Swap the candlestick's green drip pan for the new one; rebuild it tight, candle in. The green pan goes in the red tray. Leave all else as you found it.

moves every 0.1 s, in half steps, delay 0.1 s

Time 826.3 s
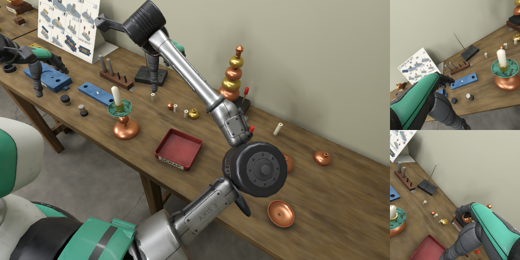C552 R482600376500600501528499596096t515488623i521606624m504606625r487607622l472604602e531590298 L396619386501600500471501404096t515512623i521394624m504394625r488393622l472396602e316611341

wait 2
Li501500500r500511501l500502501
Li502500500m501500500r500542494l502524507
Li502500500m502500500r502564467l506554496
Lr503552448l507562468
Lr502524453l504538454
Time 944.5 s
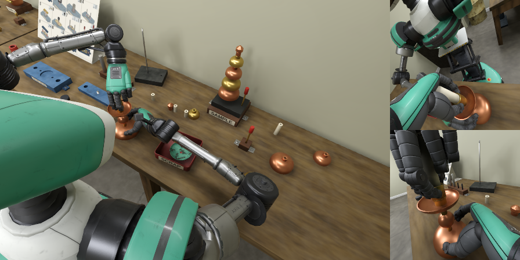C552 R445670387425566503493487599057t518510624i523579625m509584624r490542559l478541554e548641306 L443642387501600501491500600019t519471625i524436625m505438625r490457556l478459551e374597368

Rt497503500i500502500 L498502501500520500500
Rm497498501r500499501l500499501 L498502501500516500500e511494501
Rt497502500r500499502l501499502 L498502501500514500500
Ri500501500r500499503l501499503 L500500503500500500500t494470487
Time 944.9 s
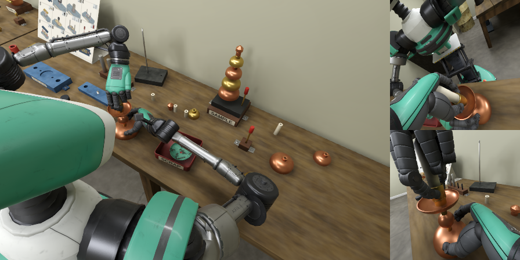C552 R445670387425566503493487599057t518510625i524581625m509583625r490541559l478540554e548641306 L443642387501600500505500600019t519471624i524436625m505438625r490457556l478459551e378597369

hold
Rr500500502
hold
Lt494470488
Rm498499501 Lt496472489i498515495
Rt497501500i500501500l500500501 Lt496486496i499507498m500505498
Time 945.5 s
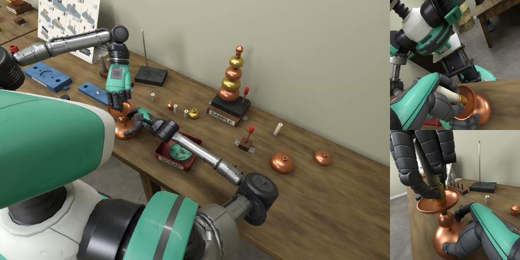C552 R445670387425566503493487599058t518509625i524581625m508583625r490541563l479540557e548641306 L443642387501600500503500600019t518471624i524435625m505437625r490457556l478459551e378597368

Rt497499500i500504500m498502501r500500502l500500502 Lt501500500i499500500m500500501
Rt497496500i500507500m498505501 Lt500501500i500499500m500499500
Rt497495500i500507500m498506501r500500502l500500502 Lt500501500i500499500m500498500
Rt497495500i500504500m498507501r500500502 L498502501t499501500i500498500m500498500
Rm497506501 Lt499503500i500497500m500497500
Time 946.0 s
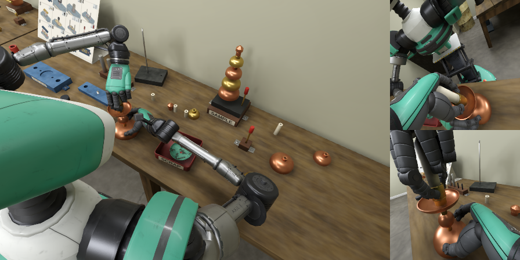C552 R445670387425566503493487599065t517507625i524587626m509585624r490541565l479539559e548641306 L443641387501600500504500600024t519473625i524433626m505436625r490457556l478459551e378597368

Rm497504501r500499501 Lt498509500i500491500m500491500r500501502l500501503
Rt497501500m498500500 Lt497513500i500487500m501486500r500502506
Rt497508500i500497500m500495500r500500499l501500499 Li500491500r500501505l501503504
Rr500500497l501500498 Lt498505500r500501503l501501504
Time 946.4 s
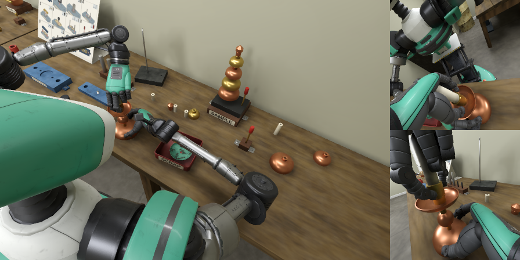C552 R445672387425566502493489599072t517503625i524589626m506592625r490540566l478539559e548641306 L443642387501600500504500600040t517481625i524425626m505427625r490458558l478459553e378597368

Rt497507500m500494500 Li500499500r500502504l500501504
Rm500493500r500500497l500500498
Rr500501498l500500498 Lr500501503l500500502
Rr500501498 Lr500500502l501500502
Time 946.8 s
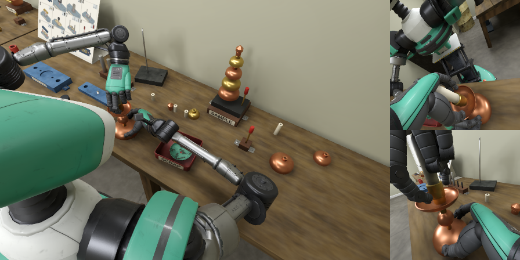C552 R445672387425566502493489599070t517505625i524586626m507592625r490540563l479539557e548641306 L443642387501600500504500600051t515486625i524421626m506420625r490461564l478461558e378597368

Rr500501498l500501498
Rt496506500 Lr500499501
R507498499m500494500r500501498 L500482500
R520486499r500501498l500500499 L501456502
R531470500t497506500i500499500m499493499r500501498l500500498 L501430502
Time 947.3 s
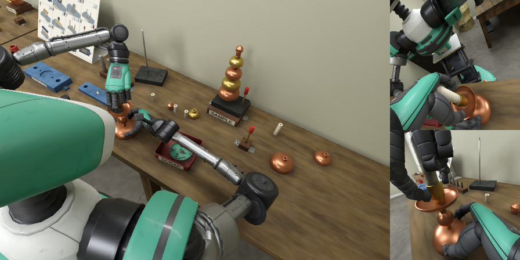C552 R446671387425566502493489599067t516506625i524586626m507590626r490542560l478541555e548641306 L442639387501600500504500600051t515486625i524420626m506420625r490460566l479461560e378596368

R540458500t500503500i499500500m499498500 L503418500
R547448500t501495500i500503500m499503500r500499504l500499503e516476491 L502412499e512450490
R552442500e534454479 L500412500e517422480
R558436498 L492420488e505418472
